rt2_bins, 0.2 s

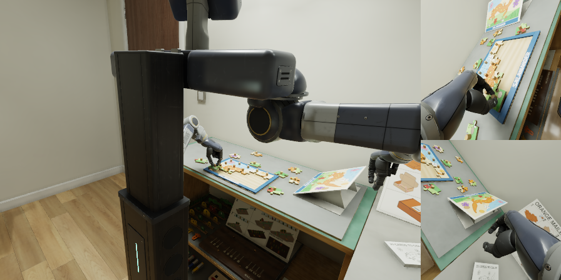R 403 -410 190, 3 2 -100, 91 42 4, 12, tips 15 28 125, 15 66 126, 6 44 74, -10 40 66, -21 39 60. L 371 210 52, 5 -1 -100, -80 59 -5, 0, tips 16 -37 124, 17 -59 125, 7 -45 63, -10 -43 56, -22 -42 51. Base. Camera -398 -443 518, 71 63 -32, 68 -74 4

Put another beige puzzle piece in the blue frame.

0 128 128 128 128 128 128 224 128 128 128 128 128 128 128 128 128 128 128 128 128 128 128 129 129 126 129 130 119 255 128 128 128 128 128 128 128 128 128 128 128 128 128 128 128 128 128 128
